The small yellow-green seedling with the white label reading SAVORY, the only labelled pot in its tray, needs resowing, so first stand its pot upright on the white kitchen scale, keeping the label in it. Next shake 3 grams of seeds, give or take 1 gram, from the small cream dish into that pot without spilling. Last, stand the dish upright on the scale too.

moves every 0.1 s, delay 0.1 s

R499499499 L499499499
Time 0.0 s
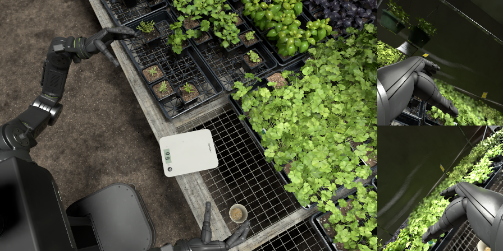C569 R525663250544509590590495457081t513490603i518589604m503590605r489590602l476588586e478710165 L456650362588508452453536419081t513510603i518411604m503411605r489410602l476412586e368717343

Lt500501500i500498500
Lt500507497i500492496m500495498r500498499
Lt500514493i500488493m500490494r500492496l499496497
Lt499517489i500483489m500483488r500488493l499491493
Lt499514489i500484488m500487490r500483488l498485486
Lt500508492m500491493l499487488
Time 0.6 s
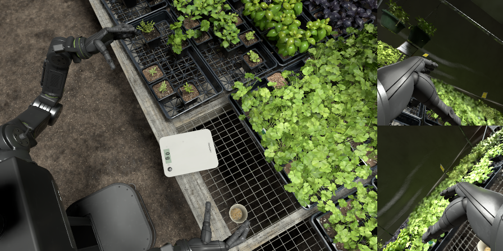C569 R525662250544509590590495457081t513490603i518589604m503590605r489590602l476588586e478709165 L456650362588508452453535419081t512528593i518395596m503395595r489398595l476405581e368716343

Lm500494495r500492493
Lm500496497r500496497
Li500499498l499497496
R499497499 L499497499i500499499r500499499l499497496
R499491499e500492500 L499491499e500491500
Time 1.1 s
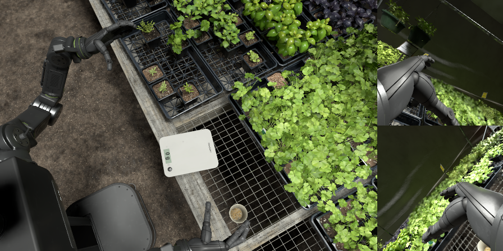C569 R525662250544509590590495457081t513490603i518589604m503590605r489590602l476588586e478709165 L456650362588508452453535419081t513531589i518391590m503390591r489389588l475398573e368716343

R499482499e500483500 L499482499e500482500
R499473499e501475501 L499472499l499497497e501474501
R499468499e503471502 L499467499e502470503
R499468499e503471502 L499468499e501470503
R500470500e502472502 L499470500e501471502
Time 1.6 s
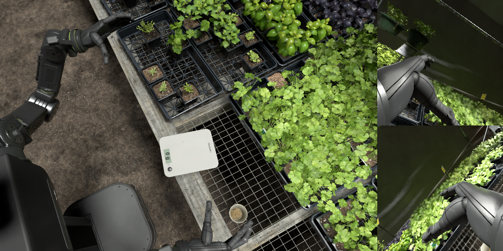C569 R525652250544509590590495457081t513490603i518589604m503590605r489590602l476588586e479700165 L456639362588508452453536419081t513531589i518390590m503389591r489389588l474395570e368707344

R500472499e500473501 L499473500e500473500
R499474499e499474499 L499474499e500474498
R499480499e495476497 L499480499e499478495
R499488499
L499494499
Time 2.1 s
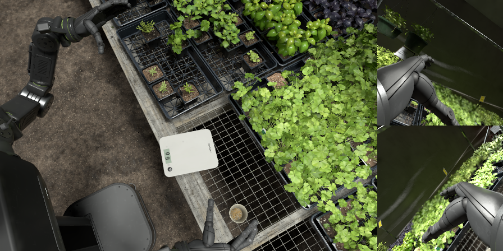C569 R525643250544509589590494457081t513490603i518589604m503590605r489590602l476588586e478690165 L456630362588508452453535419081t513531589i518390590m503389591r489389588l474395570e368697343

hold
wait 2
L499499499
hold
L500501501
L505506508500499501500
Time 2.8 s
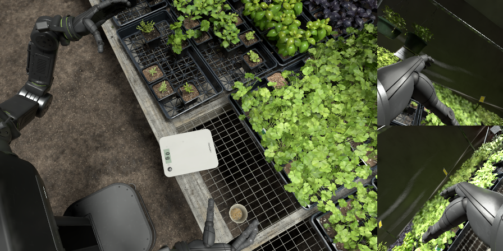C569 R525643250544509590590495457081t513490603i518589604m503590605r489590602l476588586e478690164 L456630362588508452453536419081t513531589i518390590m503389591r489389588l474395570e368697343

L513516520501498504500e508500501
L523531534502497507500e515500502
L534549546503497511500e521501502
L543567553504497515500e526501503
L549585553506499519500e530499503
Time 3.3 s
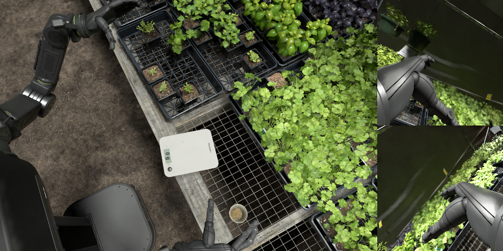C569 R525643250544509589590495457081t513490603i518589604m503590605r489590602l476588586e478689164 L464641374588516455452533419081t513531589i518390590m503389591r489389588l474395570e374697344

L552600547508501522500e532498504
L551609537510503524500e533496503
L545613526511505525500e533495503
L537609515512507525500
L527600507511508523500
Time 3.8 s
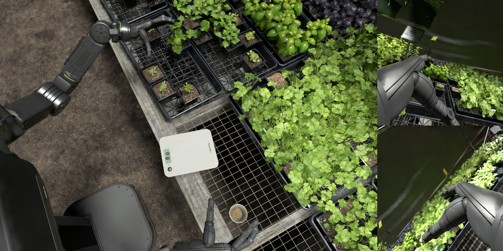C569 R526643250544509589590495457081t513490603i518589604m503590605r489590602l476588586e477689164 L484683391576546455440526424081t513531589i518390590m503389591r489389588l474395570e387695345

L518584501510508520500
L510563499508507516500
L505540498506505510500
L501520498
hold
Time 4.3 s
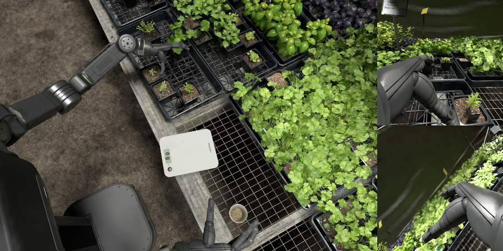C569 R526643250544509589590495457081t513490603i518589604m503590605r489590602l476588586e477689164 L490713392559567455427519434081t513531589i518390590m503389591r489389588l474395570e394694345

L499501499501500501500
hold
hold
hold
hold
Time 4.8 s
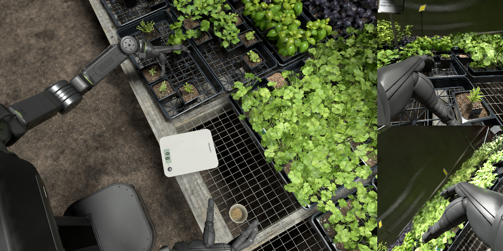C569 R526643250544509590590495457081t513490603i518589604m503590605r489590602l476588586e477689164 L490714392558568455427519434081t513531589i518390590m503389591r489389588l474395570e394694345

hold
L499498498
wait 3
L502502495t500497503i500504503m500503503r500503503l501502503
L506506489501500501500t500496504i500505504m500505504r500505504l501503504
L511512481t500496504i500505504m500505504r500505504l501503504
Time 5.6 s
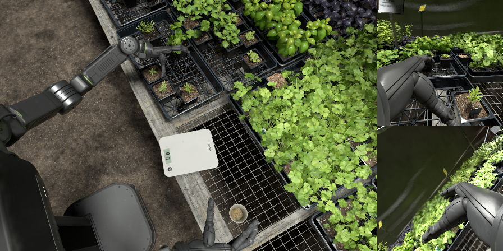C569 R525643250544509590590494457081t513490603i518589604m503590605r489590602l476588586e477689164 L491715391558569455427518434081t513529592i518393592m503392593r489391590l475396572e394694345

R499499499 L515516475502500501500i500505504m500505504r500505504l501504504
L518519472502500501500t500498501l501503503
L519521470503501501500t500498501
L517522474
L513523478502501501500t500497502i500504502m500502501
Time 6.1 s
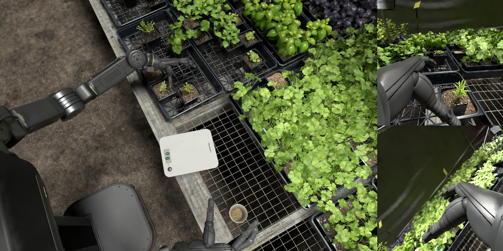C569 R526643250544509589590495457081t513490603i518589604m503590605r489590602l476588586e478689164 L498723381556571457426519435081t513525594i518398596m503397597r489396594l476400576e397699339

L510524482t500500501i500500501m500500501
L507524486501500501500t500497502i500502501m500502501
L505523489t500501500i500498499m500499500
L503520492t500500499
L502513495t500501499
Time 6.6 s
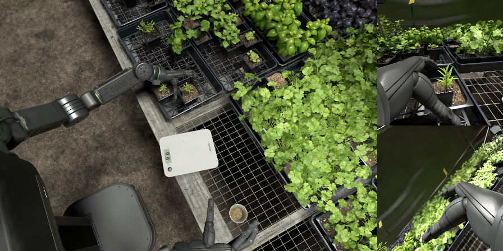C569 R525643250544509590590495457081t513490603i518589604m503590605r489590602l476588586e478689164 L501732375555572458426519436081t513523596i518399597m503398598r489396594l476400576e399701336

hold
hold
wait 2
Lt500495503i500506504m500506504r500505504l500503503
hold
Lt500496503i500506504m500506504r500506504l500504503
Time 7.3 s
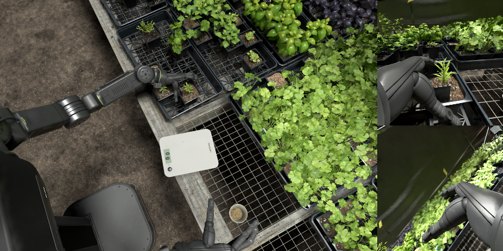C569 R525643250544509590590495457081t513490603i518589604m503590605r489590602l476588586e477689164 L502734375555572458426519436081t512522597i518400598m503400600r489399596l476402577e400701335

Li500506503m500506503r500507504l500504504
Lt500499501i500506504m500506503r500507503l500504504
Lt500498501i500506503m500506503r500506503l500505504
Lt500497501i500505503m500505502r500505502
Lt500496502i500505502m500505501r500504501l500506504
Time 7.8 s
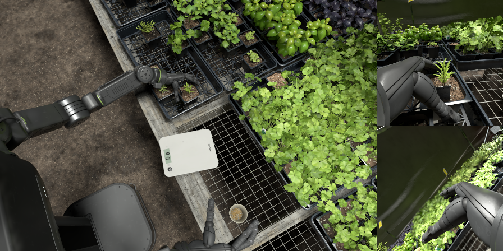C569 R525643250544509590590495457081t513490603i518589604m503590605r489590602l476588586e477689164 L502734375555572458426519436081t512518600i518409603m503409605r490408601l476409584e400701335

Lt500496502i500504501m500505500r500499500l500505503
Lt500496503i500505501m500505500r500499500
Lt500495502i500503500m500501500l501503502
Lt500495502l500501500
Lt500498501i500498499l500502501
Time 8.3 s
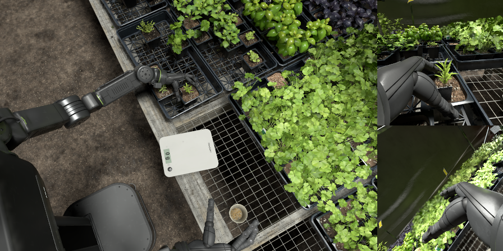C569 R525643250544509590590495457081t513490603i518589604m503590605r489590602l476588586e477689164 L502734375555572458426519436081t513514602i517420607m503412605r490408601l476415587e400701335

Lm500501500l501505502
Ll501505502
Lt500498501i500495499l501502501
Lt500491503m500502501r500501500l500495498
Lt500486504i500498500m500504501r500502501
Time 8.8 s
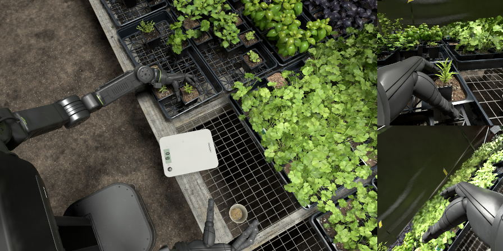C569 R526643250544509590590495457081t513490603i518589604m503590605r489590602l476588586e478689164 L502734375555572458426519436081t513513602i517419607m503412605r490408601l476421590e400701335

Lt499485504i500502501m500505501
Lt499489503m500507501r500503501l501500500
Lt498490502i500502500r500505501l501502501
Lm501509501
Lt497490502
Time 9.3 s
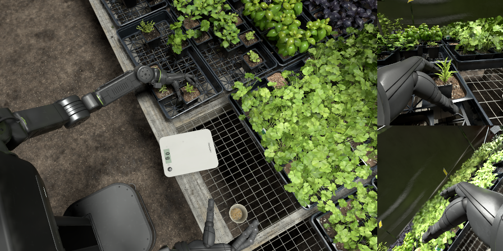C569 R526643250544509590590495457081t513490603i518589604m503590605r489590602l476588586e477689164 L502734375555572458426519436080t514508604i517421607m503410605r490408601l476418589e400701335

Lr500503501
hold
hold
L499492500
L499482500
L499470500
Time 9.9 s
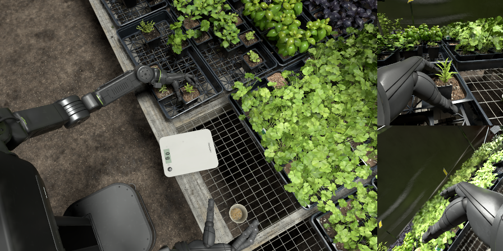C569 R526643250544509590590495457081t513490603i518589604m503590605r489590602l476588586e478689164 L502732375555572458426519436078t513508604i517423607m503411605r490408601l476418589e400701335

L499461498t498491502
L499457493500501499500
L499458485500503499500
L500470469500506499500
L502483453500509500500
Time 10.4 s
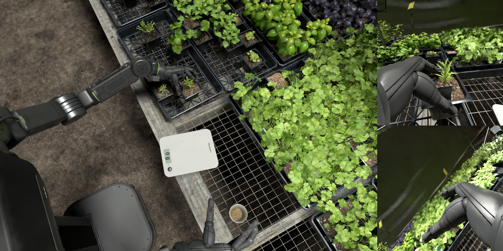C569 R525643250544509590590495457081t513490603i518589604m503590605r489590602l476588586e477689164 L502717370554572457424519438079t512509604i517423607m503412605r490408601l476418589e396700337

L502493442500511500500
L503498436499512500500t500491502i500497499
L502500434499513500500
L502501434499513500500
L502501435500513500500
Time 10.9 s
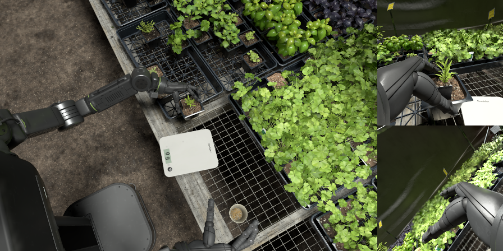C569 R526643250544509590590495457081t513490603i518589604m503590605r489590602l476588586e478689164 L503716348547572449416519449078t513508604i517423608m503412605r490409601l476418589e394704332

L502503439500512499500
L502510448500510499500
L501518460499508500500
L500523475
L499523486
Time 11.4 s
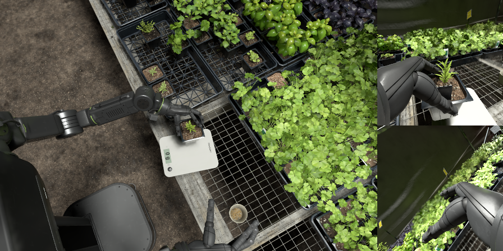C569 R526643250544509590590495457081t513490603i518589604m503590605r489590602l476588586e478689164 L504721325539572442409519462078t513508604i517423608m503412605r490409601l476418589e394708325

L499516495500501500500
L499508498
Lt500492502m500507500r499504501l501502501
hold
hold
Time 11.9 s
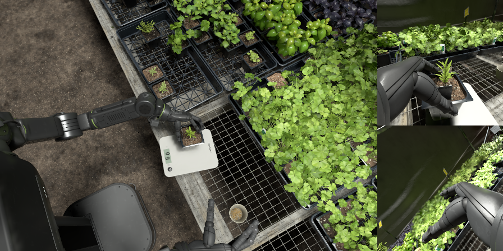C569 R526643250544509590590495457081t513490603i518589604m503590605r489590602l476588586e478689164 L504726324539572442409519463079t513509604i517423608m503412605r489410601l476419590e394709324

L499505500r500507502
L499510500
L499513500
L499512500500500499500
L499508500t498490502r500504501l501500500
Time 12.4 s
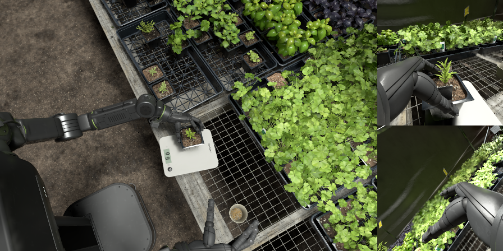C569 R526643250544509590590495457081t513490603i518589604m503590605r489590602l476588586e478689164 L504729324539572442409519463079t514510604i517423608m503413605r489411602l476420590e394709323

hold
hold
hold
hold
hold
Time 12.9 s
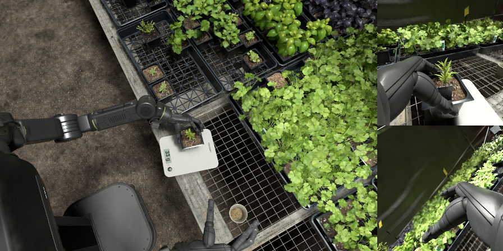C569 R526643250544509590590495457081t513490603i518589604m503590605r489590602l476588586e478689164 L504730324539571442409520463078t514509604i517423608m503413605r489411602l476420590e393710323

L499500501
Lt497491502i500498500m501507501r501505501l502500500
hold
hold
L499500500t498493502m500505501r500503501l501500500
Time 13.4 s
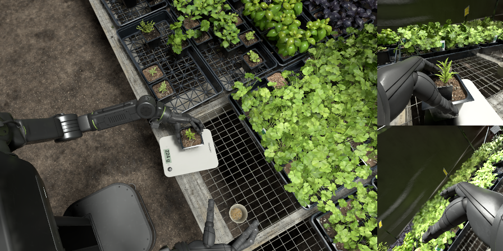C569 R526643250544509590590495457081t513490603i518589604m503590605r489590602l476588586e478689164 L504731324539572442409520463080t513509604i517421607m504413605r490411602l476420590e393709323

Lt499497501m500501500r500501500l500501500
Lt500499500m500499500r500499500l500499500
Lt500499500i500499500m500499500r500499500
Lt499501500i500498500m500498500r500498500l500498499
Lt499502499i500497499m500498499r500498500l500498499
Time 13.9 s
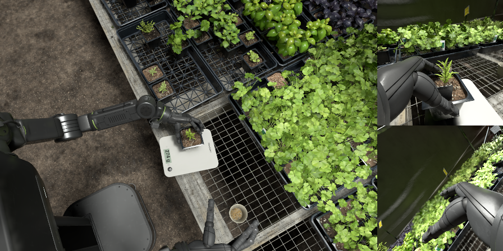C569 R526643250544509590590495457081t513490603i518589604m503590605r489590602l476588586e478689164 L504731324539572442409519463081t514511603i517421607m503411605r490409601l476419589e393709323

Lt499505498i500493497m500495497r499495498l500494497
Lt499510494i500483493m500490494r499491494l500486491
Lt499512493i500479490m500487492r500491494l500484488
Lt497508494i500483491m500491494r500493495
Lt500503497i501488492m500496497
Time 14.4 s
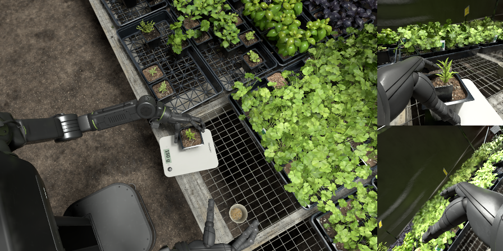C569 R526643250544509590590495457081t513490603i518589604m503590605r489590602l476588586e478689164 L504731324539571442409520463081t512523596i517404601m503398598r490398595l476403579e393710323

Li501492494
Lt501500500
Li500499499
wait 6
L499498500
L498492502
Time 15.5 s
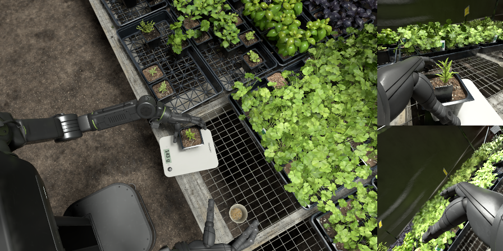C569 R526643250544509590590495457081t513490603i518589604m503590605r489590602l476588586e478689164 L504731324539571442409519463081t513524595i518397596m503397597r490397594l476402578e393710323

L496485504
L494476508
L492469511
L488463516
L483460520
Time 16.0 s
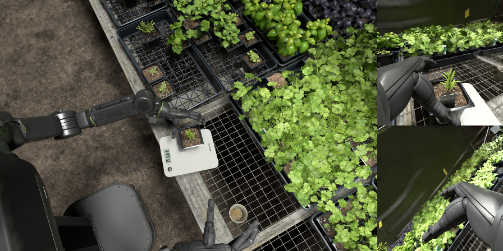C569 R526643250544509590590495457081t513490603i518589604m503590605r489590602l476588586e478689164 L502723327539572442409519463081t513524595i518397596m503397597r490397594l476402578e392709325

L470461521499498501500
L457465520497495502500
L445472515495492504500
L437477511494490504500
L433481509493490505500
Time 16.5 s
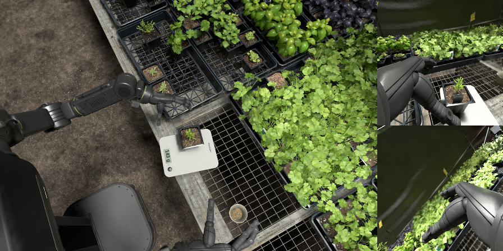C569 R525643250544509590590495457081t513490603i518589604m503590605r489590602l476588586e477689164 L485708335542571443412515455081t513524595i518397596m503397597r490397594l476402577e377706332

L433484507493490505500
L436485507493490505500e444493491
L440487506494490505500
L447488505494491504500
L454490504495493504500
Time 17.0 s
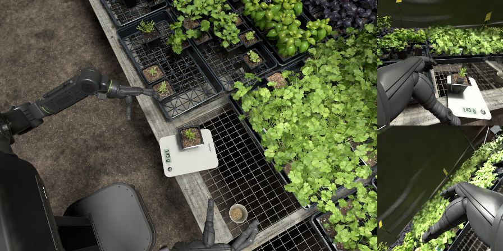C569 R525643250544509590590494457081t513490603i518589604m503590605r489590602l476588586e478689164 L460702338546568443419505441081t513524595i518397596m503397597r490397594l476402577e355703328

L463492504496494503500
L471494503497496502500
L481496502
L490498501499499501500
L496499500
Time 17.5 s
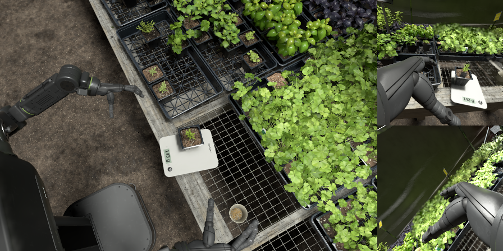C569 R525643250544509590590495457081t513490603i518589604m503590605r489590602l476588586e478689165 L449699339547567443423501437081t513524595i518397596m503397597r490397594l476402577e345701324

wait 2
R499500499
R502504500498499501500
R509516503492497502500e498502500
R519534506484494505500e495505500
R528555508477490508500e492508500
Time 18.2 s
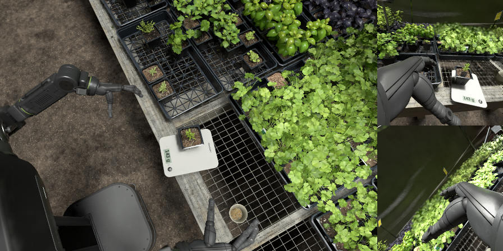C569 R527646251542514590591494459081t513490603i518589604m503590605r489590602l476588586e477690164 L448699339547567443423500437081t513524595i518397596m503397597r490397594l476402577e345701325

R534575507471486510500e490508499
R535591502470481511500e487510497
R534601495471477512500e485511497
R530605486476476511500e484511497
R526604477482477509500e483511496
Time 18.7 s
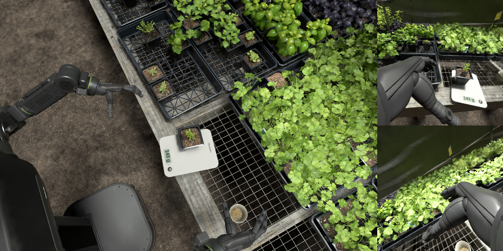C569 R540680252516553583599496484081t513490603i518589604m503590605r489590602l476588586e472694164 L449699339547567443423500437081t513524595i518397596m503397597r490397594l476402577e345701325

R521599469488481506500e483510496
R518588464493486503500e483510496
R514575463496491500500e485508497
R510560465e487507498
R507544472498498498500
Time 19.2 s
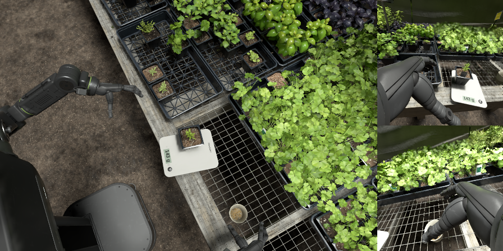C569 R548718240493564576600501508081t513490603i518589604m503590605r489590602l476588586e465698162 L449699339547567443423500437081t513524595i518397596m503397597r490397594l476402577e345701325

R503527482
hold
hold
hold
hold
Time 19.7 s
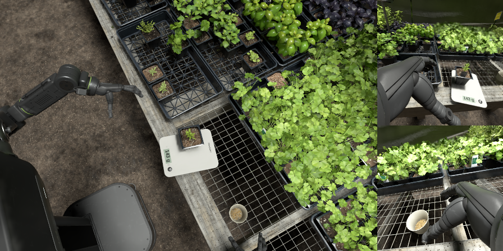C569 R549727234493566575600500509081t513490603i518589604m503590605r489590602l476588586e464698161 L449699339547567443423500437081t513524595i518397596m503397597r490397594l476402577e345701325

hold
hold
hold
R499498499
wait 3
R498503506499500500500
R498508513
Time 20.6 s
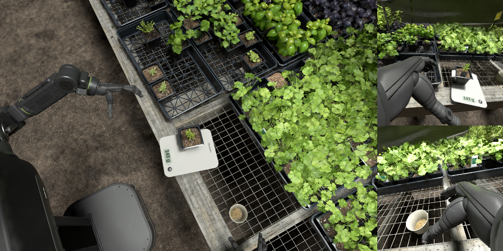C569 R549726234493566575600500509081t513490603i518589604m503590605r489590602l476588586e464698161 L449699339547567443423500437081t513524595i518397596m503397597r490397594l476402577e345701325

R497515523497500500500
R497521530496500499500
R497524533496501499500
R496526533496500499500
R497526528
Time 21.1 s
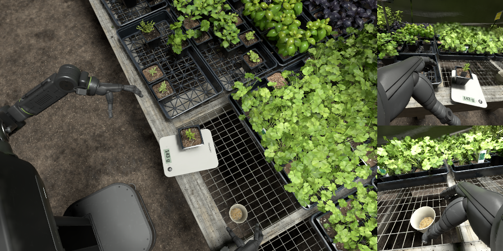C569 R549734244494569572600500508081t513490603i518589604m503590605r489590602l476588586e465703171 L449699339547567443423500437081t513524595i518397596m503397597r490397594l476402577e345701325

R497525522498500500500
R498523516
R498520512
R498514507
hold
